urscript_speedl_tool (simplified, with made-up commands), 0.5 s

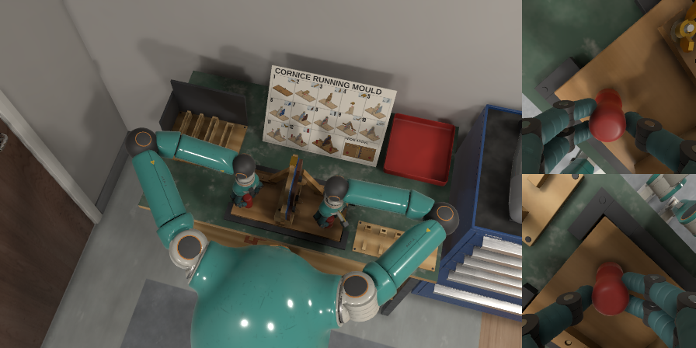R 170 1641 636, 0 100 0, -87 0 -49, 22, tips 0 -20 145, 12 19 146, -12 19 146. L -100 1640 712, 0 100 0, 85 0 53, 22, tips 0 20 144, 12 -19 146, -12 -19 146. Base. Camera 1718, -3 90 44, 100 3 0

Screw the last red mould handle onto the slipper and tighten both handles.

right: speedl(in_tool([0.002, 0.002, 0.001, 0.01, -0.01, 2.09]), a=5)
right: rq_move(240)
right: set_thumb([0.000, 0.000, 0.000])
right: set_index([0.000, 0.000, 0.000])
right: set_middle([0.000, 0.000, 0.000])
left: speedl(in_tool([-0.003, 0.000, 0.000, 0.00, 0.01, 2.09]), a=5)
left: rq_move(241)
left: set_thumb([0.000, 0.000, 0.000])
left: set_index([0.000, 0.000, 0.000])
left: set_middle([0.000, 0.000, 0.000])
set_base([0.000, 0.000, 0.000])
